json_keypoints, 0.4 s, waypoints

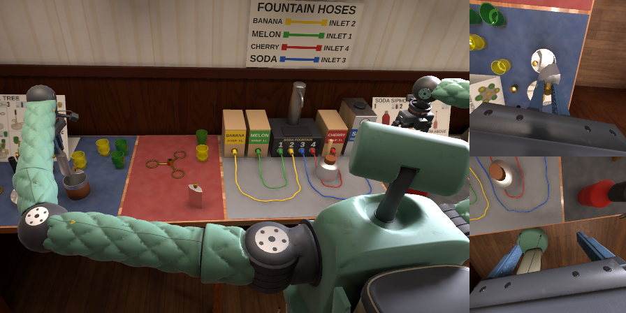R 509 -388 338, 0 0 -100, 0 -100 0, 110. L 709 868 247, 0 0 -100, -97 24 0, 16. Base. Camera -377 442 1020, 77 -17 -61, -17 -98 5
{"right": {"points": [509.1, -387.6, 458.5, 508.9, -322.6, 338.5, 509.0, -452.6, 338.5]}, "left": {"points": [708.7, 868.2, 367.4, 691.6, 872.3, 247.3, 726.2, 863.8, 247.4]}, "base": [0.0, 0.0, 0.000]}

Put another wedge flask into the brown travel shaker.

{"right": {"points": [509.6, -388.0, 458.2, 509.5, -322.9, 338.2, 509.5, -452.9, 338.1]}, "left": {"points": [711.4, 868.2, 349.2, 701.0, 870.1, 229.3, 720.7, 865.4, 229.2]}}
